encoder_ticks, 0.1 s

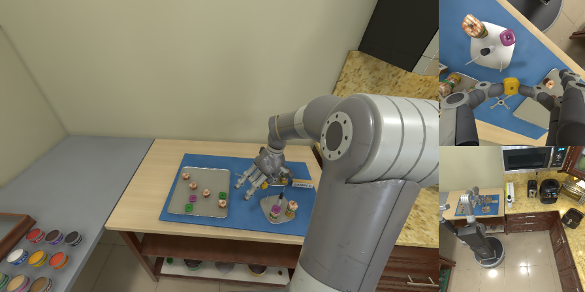R joints 21 15 14 112 -17 66 -140, 522 -49 145, -3 8 -100, -41 91 9, 25, tips 0 -26 157, 30 102 173, 0 22 159, -30 111 168. Torso joints 732. Base. Head -2 39. Camera 26 154 753, 78 -3 -63, -4 -100 0
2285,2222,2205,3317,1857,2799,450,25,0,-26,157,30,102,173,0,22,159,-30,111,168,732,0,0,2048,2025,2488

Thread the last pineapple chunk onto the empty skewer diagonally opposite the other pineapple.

2305,2226,2200,3300,1844,2819,392,10,0,-24,156,30,102,173,0,17,157,-30,112,168,732,0,0,2048,2024,2488
